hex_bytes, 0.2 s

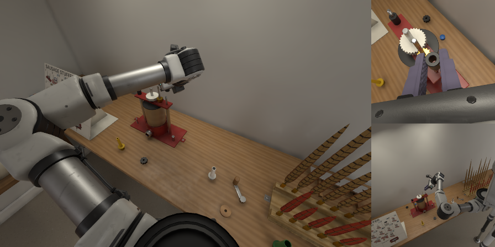R -73 319 532, -37 67 64, 86 -1 51, 18. Base. Camera 616, 0 70 71, 100 0 0

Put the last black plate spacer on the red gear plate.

81D7BD7F87EB7F181DFEF800800800
